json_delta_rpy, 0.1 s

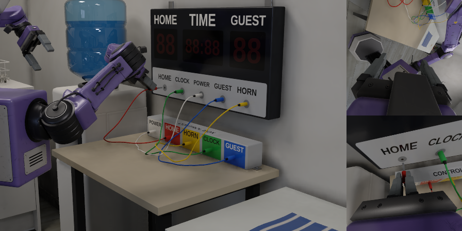R 716 -273 1024, 62 -45 -64, -57 -82 1, 12. L 465 60 1150, -22 -67 -71, -19 -69 70, 94. Camera -1030 -910 1305, 93 29 -21, 30 -95 0

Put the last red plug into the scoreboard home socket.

{"right": {"position": {"x": 0.0, "y": -0.9, "z": 0.5}, "rotation": {"roll": 0.0, "pitch": -0.3, "yaw": 0.0}, "grip": 0.00}}
